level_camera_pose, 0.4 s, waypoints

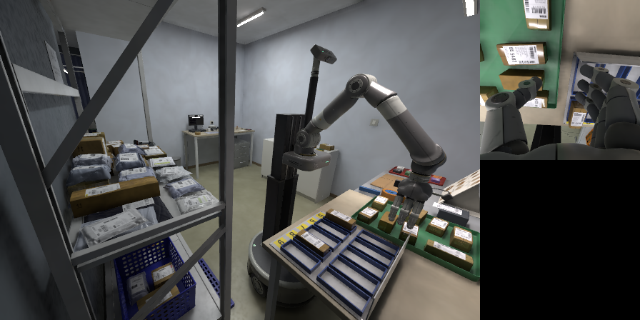R 731 447 650, 0 100 1, -78 0 -62, 68, tips 0 -47 176, 30 45 178, 0 45 178, -30 45 178. Base. Camera 1434, 1 31 95, 100 -3 0
R683612413500600501422500438068t500500500i500500500m500500500r500500500 B500500500

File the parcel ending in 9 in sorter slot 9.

R711616395500600500423500436069t500499500
